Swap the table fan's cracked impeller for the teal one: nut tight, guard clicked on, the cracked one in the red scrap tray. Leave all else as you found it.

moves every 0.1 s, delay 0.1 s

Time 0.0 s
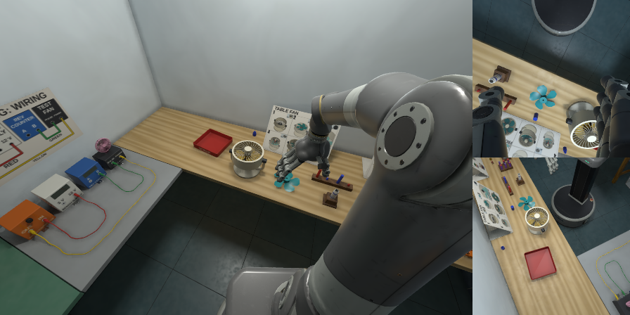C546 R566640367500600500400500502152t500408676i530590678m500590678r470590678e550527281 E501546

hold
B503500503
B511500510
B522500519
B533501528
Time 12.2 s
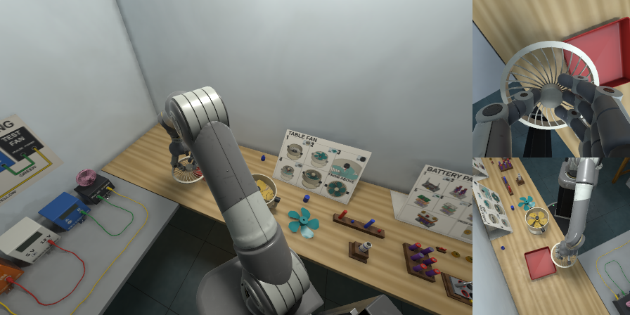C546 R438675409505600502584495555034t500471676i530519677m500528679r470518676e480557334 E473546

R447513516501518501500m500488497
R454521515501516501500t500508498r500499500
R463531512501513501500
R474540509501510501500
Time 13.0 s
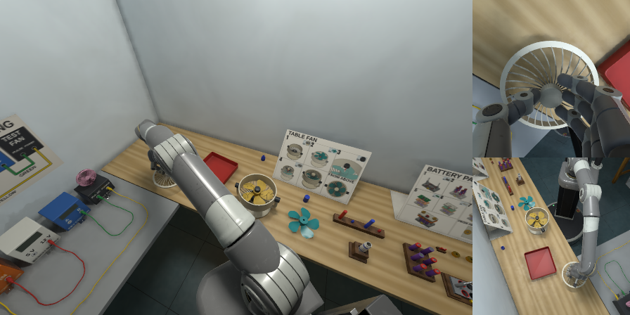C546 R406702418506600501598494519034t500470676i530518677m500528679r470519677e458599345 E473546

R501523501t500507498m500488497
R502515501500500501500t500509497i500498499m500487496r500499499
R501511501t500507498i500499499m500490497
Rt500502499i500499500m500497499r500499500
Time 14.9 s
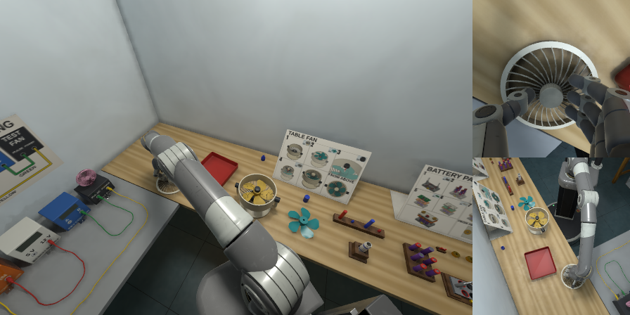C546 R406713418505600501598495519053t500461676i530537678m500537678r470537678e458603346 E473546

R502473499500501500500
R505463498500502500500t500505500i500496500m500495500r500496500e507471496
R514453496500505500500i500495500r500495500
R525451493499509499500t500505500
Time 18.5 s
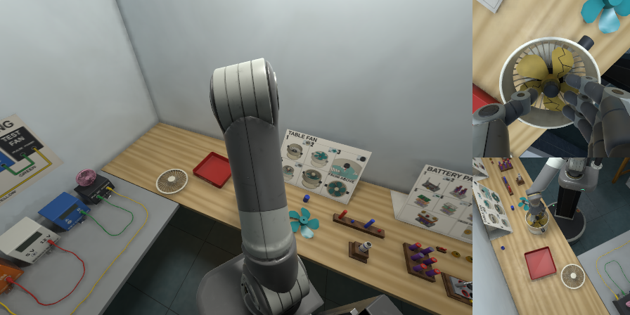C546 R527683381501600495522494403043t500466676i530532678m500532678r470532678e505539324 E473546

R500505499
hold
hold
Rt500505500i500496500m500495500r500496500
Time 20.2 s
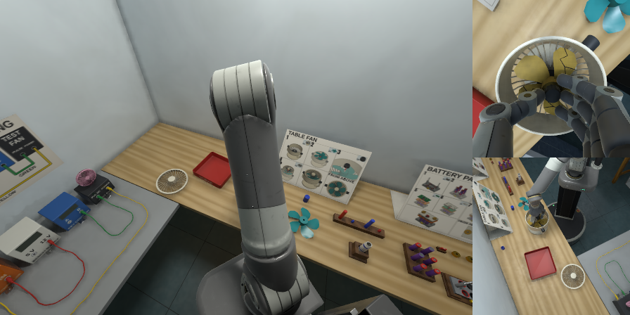C546 R527685381502600495527495404024t500478675i530517676m500525678r470517676e505540325 E473546

R500499499500454500500i500499500m500487497r500499500
R499500499500445500500i500499500
R500500498500442500500t500512496r500499500
R500500499500442500500
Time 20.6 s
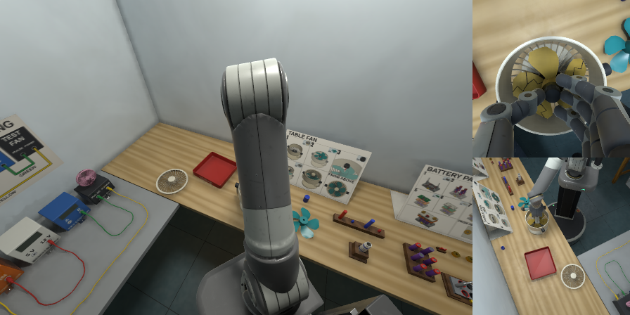C546 R527685381504600497578495438024t500478675i530516676m500525679r470516676e510538324 E473546

R500500499500443500500
R501500499500443500500i500499500m500485496r500499500
R501500499500443500500
R502500500500444500500
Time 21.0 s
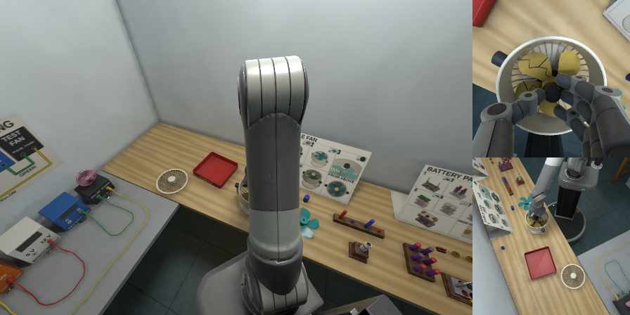C546 R526685380506600502595494532023t500478675i530515676m500525679r470515676e518536321 E473546

R502500500500446501500e522498497
R502500500500448501500
R502500501500449500500
R501501501500449500500
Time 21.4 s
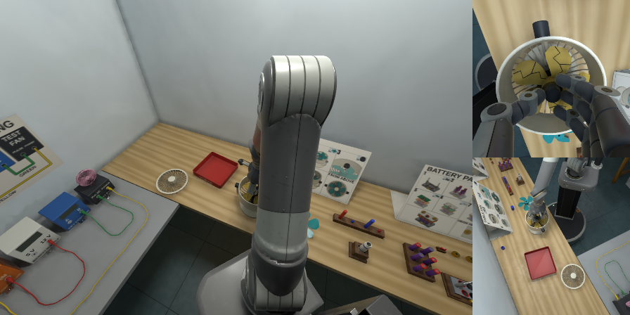C546 R527685380503600505541494591023t500478675i530514676m500525679r470515676e526535320 E473546

R501501501500450501500
R501500502500450501500
R501500502500450500500t500510496
R500501502500450500500
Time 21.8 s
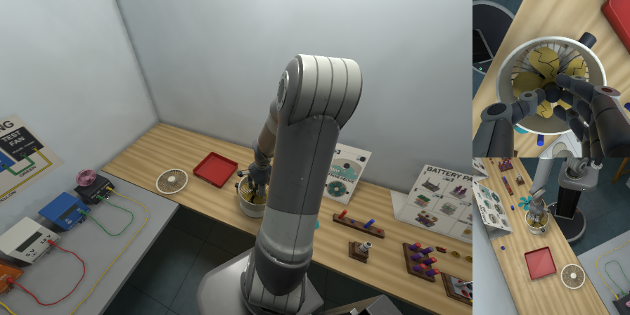C546 R527685380498600505465494594023t500478675i530514676m500525679r470515676e534535319 E473546

R500501502500450500500e523505502
R500501502499449500500t500511496
R500501502499449500500t500512496
R499500502500448501500
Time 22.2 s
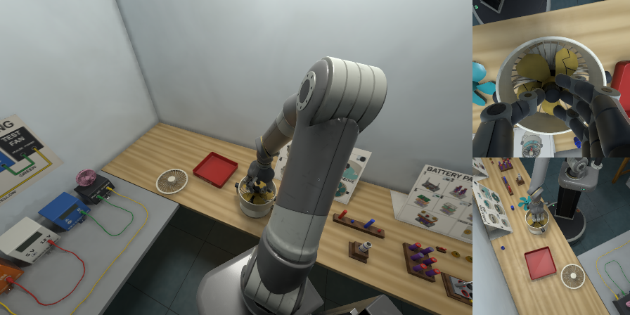C546 R528685380496600502409495542023t500478675i530514676m500525679r470515676e543537320 E473546

R499501502500446501500i500499500
R499501502500445500500
R498501501500445500500
R498501501500448500500
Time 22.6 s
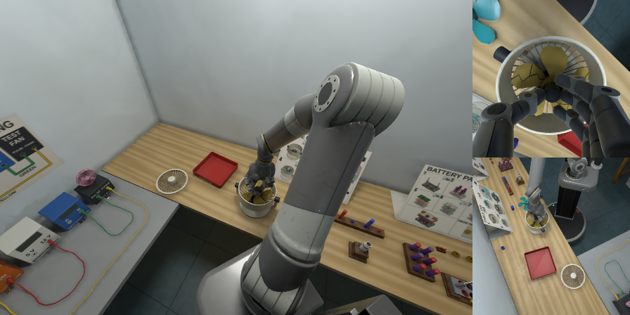C546 R528684381495600498408495461023t500478675i530514676m500525679r470515676e552541321 E473546

R498501501499454500500t500510496i500501500
R499501500499466500500t500506498m500492498
R499501500500483500500t500501500i500501500m500499500
R499501499500503500500t500499500i500501500m500501500r500501500
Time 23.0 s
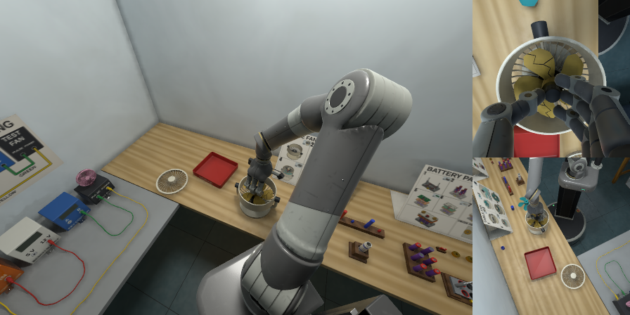C546 R528684381497600495446495416024t500478675i530514676m500525679r470515676e556543323 E473546

R500501499500524500500t500497500i500502500m500502500r500503500
R500501499500540500500t500496500i500504500m500503500r500505500
R500500499500549500500t500493500i500510501m500506499r500509501
R500500499500554500500t500492500i500511502m500503499r500510502
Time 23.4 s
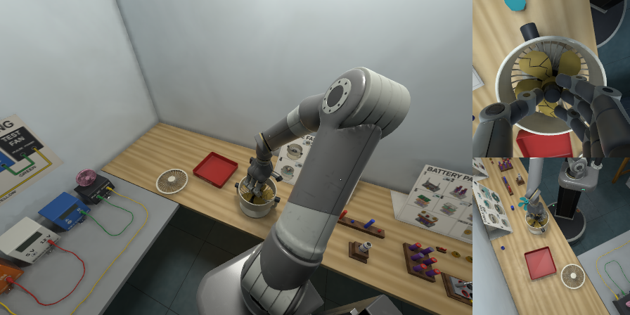C546 R527685381496600497417495445031t500474676i530517676m500528679r470518676e551541322 E473546

R500500499500555500500t500495500i500509502m500501499r500508502e486493495
R500499499500554500500i500506501r500505501
R500499498500553500500
R500500499500553500500i500502500m500499500r500502500
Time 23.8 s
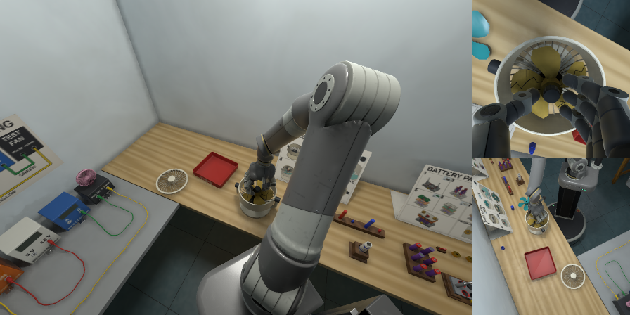C546 R527685381495600501401495515038t500468676i530527678m500530678r470527678e546538320 E473546

R499500499500552500500
R499500499500551500500
R499499499500550500500
R499500500500549500500
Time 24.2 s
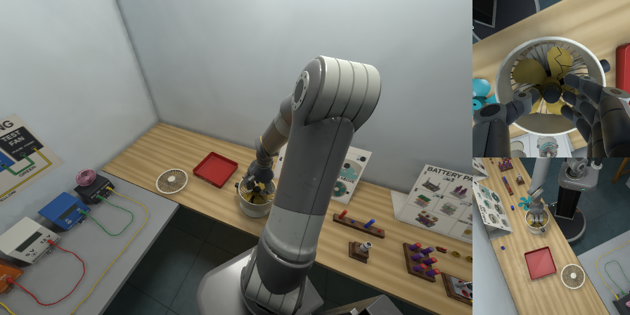C546 R527685380497600505451495587038t500468676i530529678m500529678r470529678e535535319 E473546

R499500500500550500500
R499500500500550499500
R499500500500550499500
R498500500500551500500
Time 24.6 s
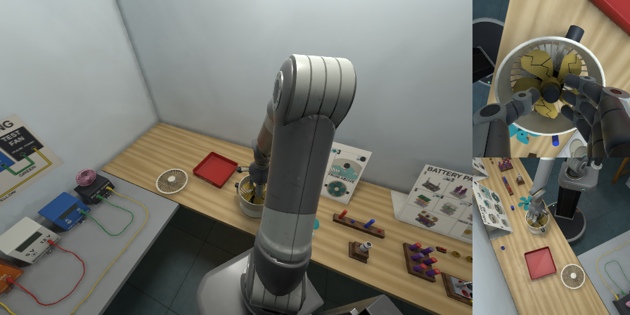C546 R527684380501600505525495597038t500468676i530529678m500529678r470529678e526535320 E473546

R499500500500552500500
R499500501500553500500
R499500501500554499500e485502504
R500500501500555499500
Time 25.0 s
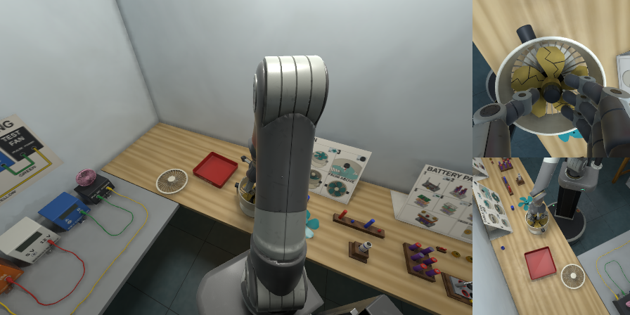C546 R527685381504600502587495548038t500468676i530529678m500529678r470529678e519536321 E473546

R500500501500557500500
R500500502500558500500
R500500501500557500500
R500500501500557499500
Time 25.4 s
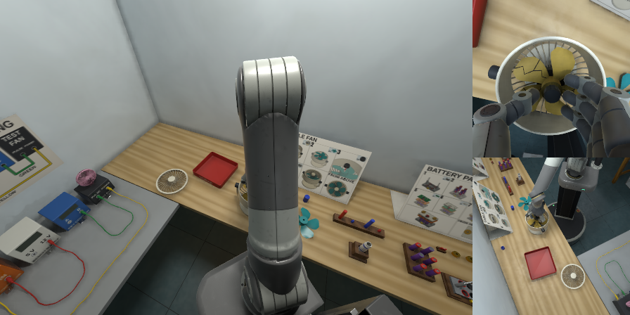C546 R527685381505600498593495464038t500468676i530529678m500529678r470529678e512537323 E473546

R501500501500557499500t500502500i500498500m500497500r500498500
R501500501500551500500t500510500i500490500m500495500r500490500
R501500500500543500500i500495500m500494500
R501500500500527500500t500505500i500495500m500494500r500496500
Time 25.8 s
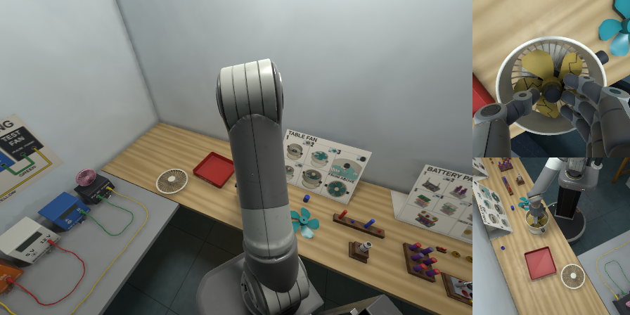C546 R527685381502600495537495407030t500473676i530524678m500526678r470524678e506540325 E473546

R500500500500510500500t500500499i500499500m500499500r500501500
Rt500504498i500497499m500496498r500500499
Rt500510496i500495498m500494497r500496498
R499500500500498500500t500513496i500494498m500492497r500494498
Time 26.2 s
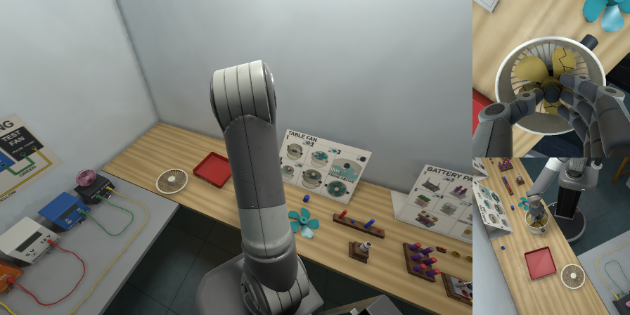C546 R527685381501600495521494402026t500476675i530521677m500525678r470521677e505540325 E473546

R499500500500486500500t500511497i500496499r500496499
R499500499500469500500t500509497m500491498e511496498
R499499498500455500500r500499500
R500499498500446500500
